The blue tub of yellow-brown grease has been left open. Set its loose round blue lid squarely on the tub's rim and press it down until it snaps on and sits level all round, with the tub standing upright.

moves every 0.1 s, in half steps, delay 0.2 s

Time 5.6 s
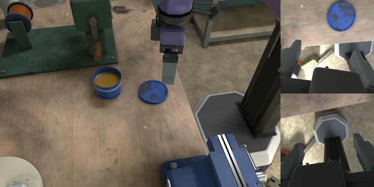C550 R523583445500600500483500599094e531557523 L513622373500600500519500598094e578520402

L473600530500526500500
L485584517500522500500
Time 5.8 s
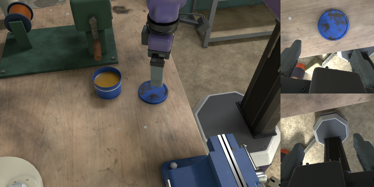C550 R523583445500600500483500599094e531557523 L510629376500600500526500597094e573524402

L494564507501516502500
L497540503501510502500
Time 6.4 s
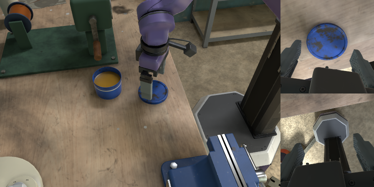C550 R523583445500600500483500599094e531557523 L508642378500600500537500593094e566531399

L502514499
L502528499
L500536500
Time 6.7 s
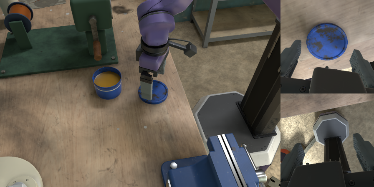C550 R523583445500600500483500599094e531557523 L508642378500600500537500593094e566531399

L500536500
L500528500
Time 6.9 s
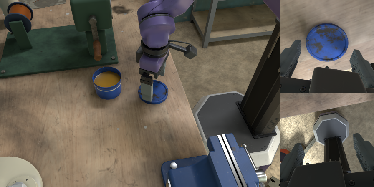C550 R523583445500600500483500599094e531557523 L508645378500600500537500593094e564533399

L500520500
hold
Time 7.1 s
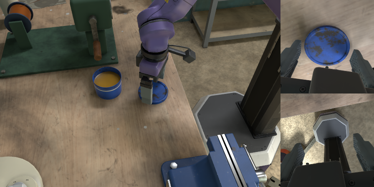C550 R523583445500600500483500599094e531557523 L508649378500600500537500593094e563534398

hold
L500500500
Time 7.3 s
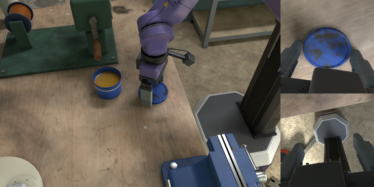C550 R523583445500600500483500599094e531557523 L508651378500600500537500593094e563535398

L500500500500500500460
L500500500500500500460
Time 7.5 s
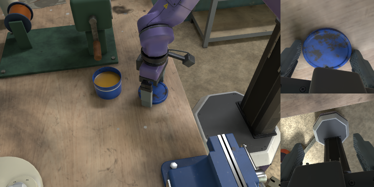C550 R523583445500600500483500599094e531557523 L508651378500600500537500593094e563535398

L500500500500500500460
L500500500500500500490
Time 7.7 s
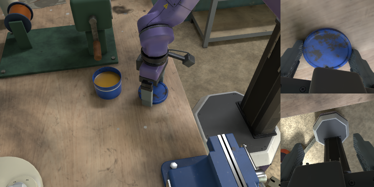C550 R523583445500600500483500599094e531557523 L508651378500600500537500593088e563535398

L500500500500500500490
L500500500500500500490
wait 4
L500482500
L497460499e516480513
L489434500501500502500
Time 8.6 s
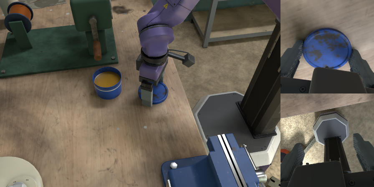C550 R523583445500600500483500599094e531557523 L508649378500600500537500593088e563535398

L479420502502500504500
L457416505503500507500
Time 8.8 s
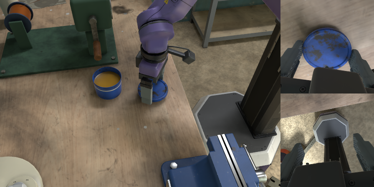C550 R523583445500600500483500599094e531557523 L507645378500600500537500593088e565532400

L433424505505500511500
L412444506505500513500
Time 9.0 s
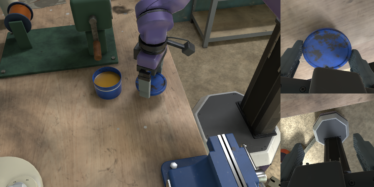C550 R523583445500600500483500599094e531557523 L503635379497600501537500593088e567530400

L399464506506500515500
L399482506506500515500
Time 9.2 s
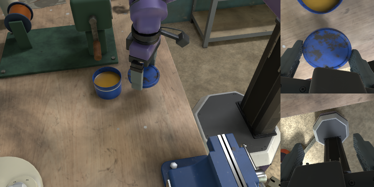C550 R523583445500600500483500599094e531557523 L497631379494600502537500593088e567530398

L409494504506500515500
L429504505503500512500
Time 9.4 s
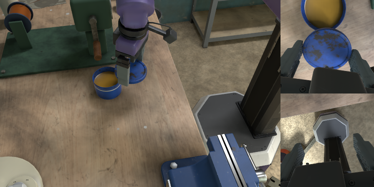C550 R523583445500600500483500599094e531557523 L485629380489599505537500593088e564533396

L450510503502500510500
L473510502
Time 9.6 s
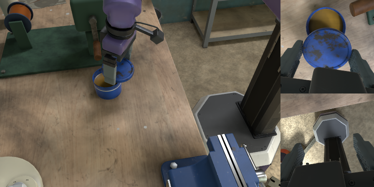C550 R523583445500600500483500599094e531557523 L479629380486599506537500593088e561537395

hold
hold
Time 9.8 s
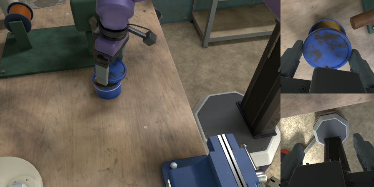C550 R523583445500600500483500599094e531557523 L477630380484599506537500593088e560540394

L500500500
hold
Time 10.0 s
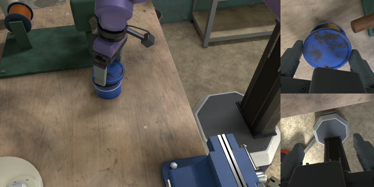C550 R523583445500600500483500599094e531557523 L477630380484598506537500593088e560540394

hold
L498512501502500499500
L494524502
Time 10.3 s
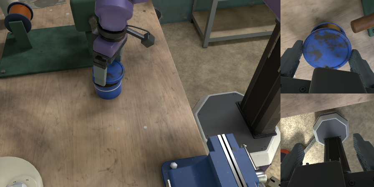C550 R523583445500600500483500599094e531557523 L477630380484598506537500593088e559540394

L494528502
L496524502
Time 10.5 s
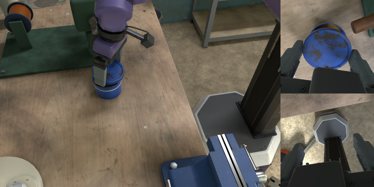C550 R523583445500600500483500599094e531557523 L476632380484598507537500593088e559541393

L494514502
L493506505
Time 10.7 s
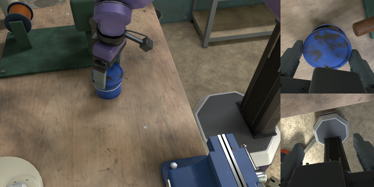C550 R523583445500600500483500599094e531557523 L476635380484598507537500593088e558543393

L491502506499500498500
L493502505498500496500
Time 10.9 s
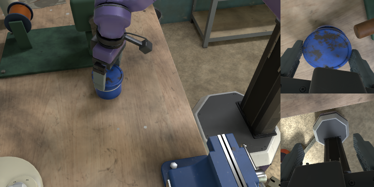C550 R523583445500600500483500599094e531557523 L475635381484598507537500593088e557543393

L493504503496500491500
L494506502494500485500
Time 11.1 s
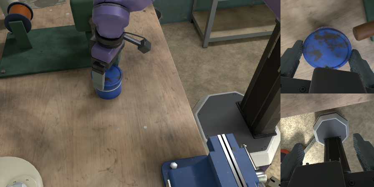C550 R523583445500600500483500599094e531557523 L475635381485599506537500593088e557545394

L494508502492500481500
L496506500492500481500
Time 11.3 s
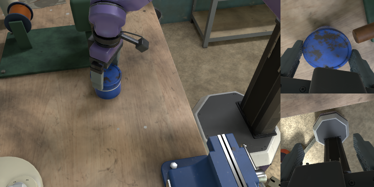C550 R523583445500600500483500599094e531557523 L474636381489599505537499593088e555548394

L498506501494500485500
L500506500496500491500
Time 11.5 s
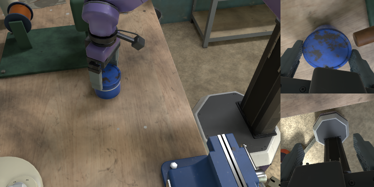C550 R523583445500600500483500599094e531557523 L474637381497600502537499593088e553552394

L500504500498500494500
hold
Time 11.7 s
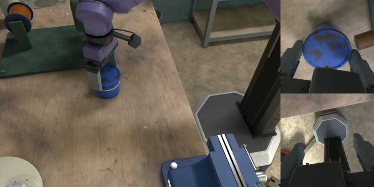C550 R523583445500600500483500599094e531557523 L474637382499600501537499593088e552555394

hold
hold
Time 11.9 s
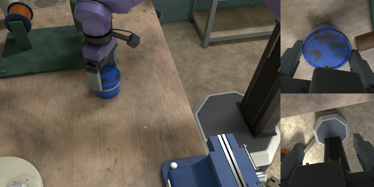C550 R523583445500600500483500599094e531557523 L474637381500600500537499593088e552556394

L500500500500500500510
hold
hold
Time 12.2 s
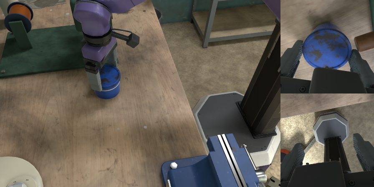C550 R523583445500600500483500599094e531557523 L474637381500600500537499593088e552556394

hold
L500498500
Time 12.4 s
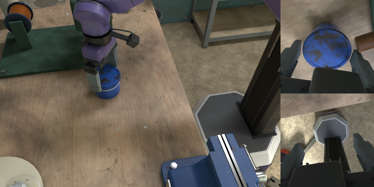C550 R523583445500600500483500599094e531557523 L474637381500600500537499593094e552556394

L500486500
L500474500
L500476500
hold
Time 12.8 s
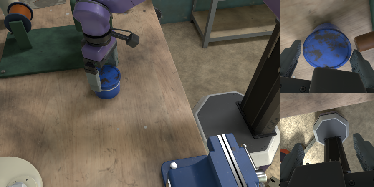C550 R523583445500600500483500599094e531557523 L473635381500600500537499593094e552555394

hold
hold
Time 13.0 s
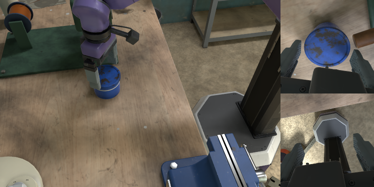C550 R523583445500600500483500599094e531557523 L474634381500600500537499593094e553554394

L500500500500500500472
hold
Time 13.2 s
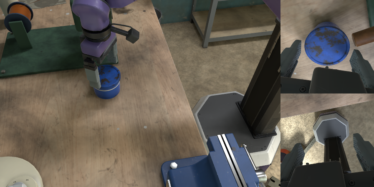C550 R523583445500600500483500599094e531557523 L473634381500600500537499593094e553554394

hold
L500500500
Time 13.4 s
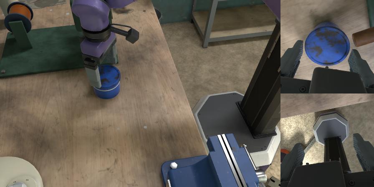C550 R523583445500600500483500599094e531557523 L473634381500600500537499593066e553554394

L500502500
L500508500
L500514500
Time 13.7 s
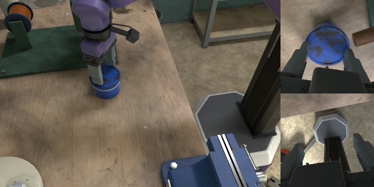C550 R523583445500600500483500599094e531557523 L473634381500600500537499593066e553554394

L500520500
L500522500
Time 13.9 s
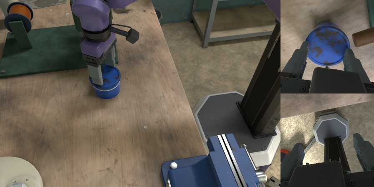C550 R523583445500600500483500599094e531557523 L473635381500600500537499593066e552555394

L502526499
L502534499
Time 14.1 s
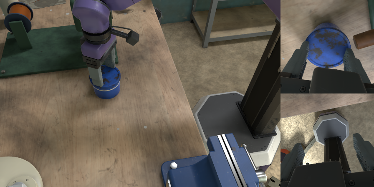C550 R523583445500600500483500599094e531557523 L473636381500600500537500593066e552555394

hold
L500532500
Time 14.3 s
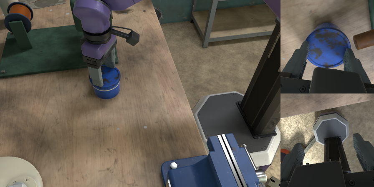C550 R524583445500600500483500599094e531557523 L473636381499600500537500593066e552556394

hold
hold
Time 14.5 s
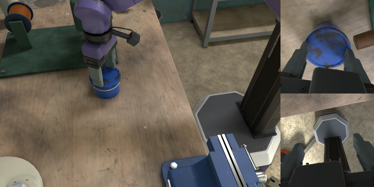C550 R524583445500600500483500599094e531558523 L473636381499600500537500593066e552556394

L502506499
L504476498
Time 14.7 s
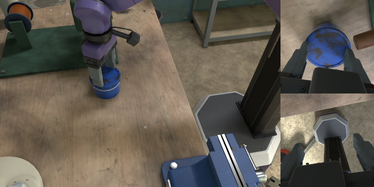C550 R524583445500600500483500599094e531558523 L473636381499600500537500593066e552556394

L509434496e517454510
L517392493500500500528
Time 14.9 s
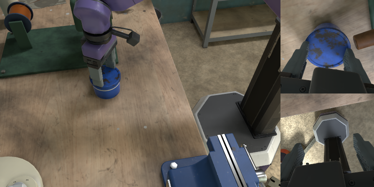C550 R523583445500600500483500599094e531558523 L474636381500600500537500593066e552555394

L534376488
L545382484
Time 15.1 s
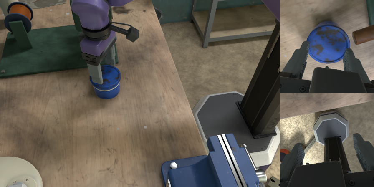C550 R523583445500600500483500599094e531558523 L475624380500600500537500593094e554550395

L550408480
L547434479
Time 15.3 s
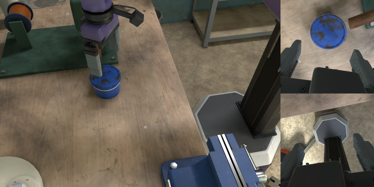C550 R523583445500600500483500599094e531557523 L478616380500600500537500593094e558542395

L533464485
R500500500 L517484493
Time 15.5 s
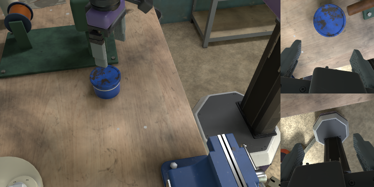C550 R523583445500600500483500599094e531558523 L483609378500600500537500593094e563535395

hold
hold
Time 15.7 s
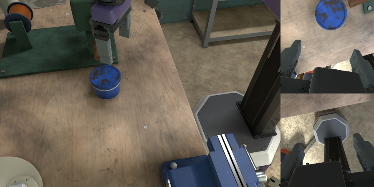C550 R523583445500600500483500599094e531558523 L485607377500600500537500593094e564533395

hold
hold
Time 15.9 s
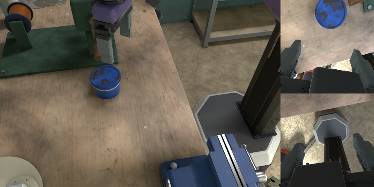C550 R523583445500600500483500599094e531557523 L485607377500600500537500593094e564533395

hold
hold
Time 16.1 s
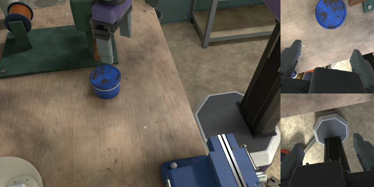C550 R523583445500600500483500599094e531557523 L485607377500600500537499593094e564533395

hold
hold
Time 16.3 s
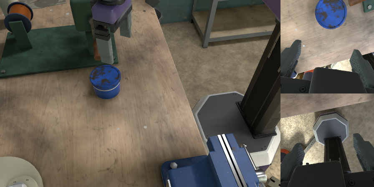C550 R523583445500600500483500599094e531557523 L485607377500600500537499593094e564533395

hold
hold
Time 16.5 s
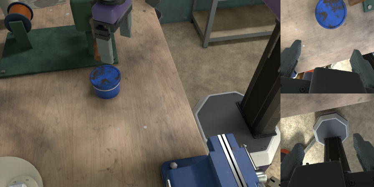C550 R523583445500600500483500599094e531557523 L485607377500600500537499593094e564533395

hold
hold
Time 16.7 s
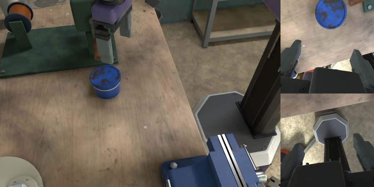C550 R523583445500600500483500599094e531557523 L485607377500600500537499593094e564533395

done
